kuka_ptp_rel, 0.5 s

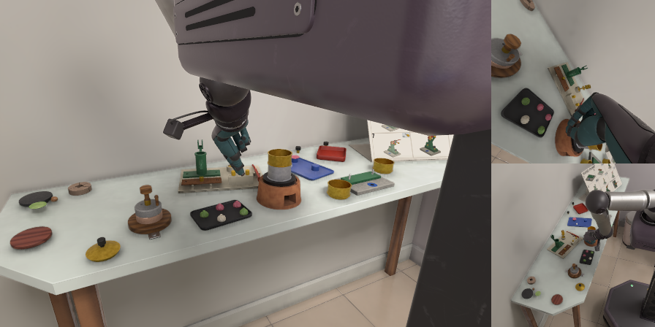R joints -43 72 -22 127 30 -40 7, 401 3 113, 0 -39 -92, 100 -2 0, 0, tips 15 41 124, 16 53 125, 6 44 70, -10 40 63, -21 40 57. Torso joints 880. Base. Camera -145 239 352, 85 -39 -36, -42 -91 0

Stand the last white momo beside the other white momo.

PTP_REL {A1 -9.84, A2 6.48, A3 1.58, A4 -6.98, A5 24.28, A6 6.43, A7 -2.17}
GRIP(5.4)
SET_thumb({thumb_x 0.4, thumb_y -11.5, thumb_z 1.1})
SET_index({index_x -1.3, index_y 11.2, index_z 1.1})
SET_middle({middle_x 0.0, middle_y 0.0, middle_z 4.3})
SET_ring({ring_x 0.1, ring_y 0.0, ring_z 2.1})
SET_little({little_x -0.4, little_y -0.1, little_z 2.1})
